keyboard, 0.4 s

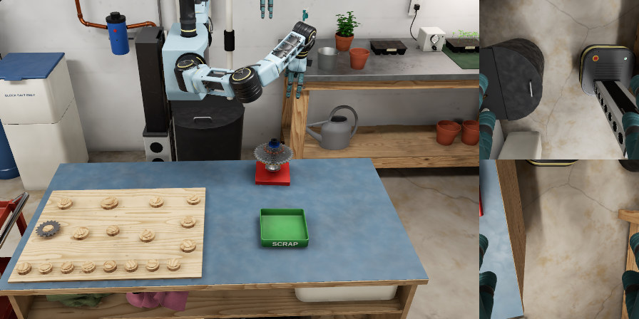R 204 737 1571, -10 98 20, 2 -20 98, 112, tips 19 -66 131, 19 66 131, -19 66 131, -19 -66 131. L 129 633 2160, 0 100 0, 0 0 -100, 112, tips 19 66 131, 19 -66 131, -19 -66 131, -19 66 131. Base. Camera 1031, 0 57 82, 100 0 0

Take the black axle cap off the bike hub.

R> a49 f24 s109 k5 e5 l3 L> s1
